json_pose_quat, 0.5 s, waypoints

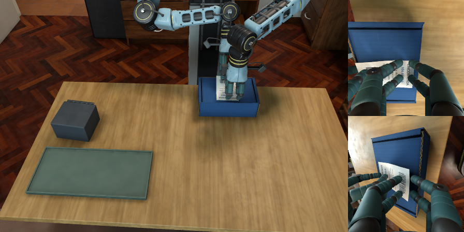R 445 30 93, 50 -1 -86, -86 1 -50, 16, tips 18 -15 131, 19 17 131, -19 15 131, -19 -15 131. L 536 42 85, 1 0 -100, 100 -2 1, 10, tips 18 12 130, 19 -14 131, -19 -14 131, -19 12 130. Base. Camera 1323 -124 802, -69 -4 -73, -3 100 -2
{"right": {"position": [0.445, 0.030, 0.093], "rotation": [0.184, -0.677, 0.687, -0.186], "gripper": 0.016, "thumb": [0.018, -0.015, 0.131], "index": [0.019, 0.017, 0.131], "middle": [-0.019, 0.015, 0.131], "ring": [-0.019, -0.015, 0.131]}, "left": {"position": [0.536, 0.042, 0.085], "rotation": [0.002, 0.713, 0.701, 0.001], "gripper": 0.010, "thumb": [0.018, 0.012, 0.130], "index": [0.019, -0.014, 0.131], "middle": [-0.019, -0.014, 0.131], "ring": [-0.019, 0.012, 0.130]}, "base": [0.000, 0.000, 0.000]}

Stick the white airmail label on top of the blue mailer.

{"right": {"position": [0.405, 0.015, 0.107], "rotation": [0.137, -0.661, 0.727, -0.127], "gripper": 0.019, "thumb": [0.018, -0.018, 0.131], "index": [0.019, 0.018, 0.131], "middle": [-0.019, 0.018, 0.131], "ring": [-0.019, -0.018, 0.131]}, "left": {"position": [0.532, 0.039, 0.088], "rotation": [0.000, 0.713, 0.701, 0.000], "gripper": 0.015, "thumb": [0.020, 0.018, 0.133], "index": [0.019, -0.014, 0.132], "ring": [-0.019, 0.018, 0.133]}}
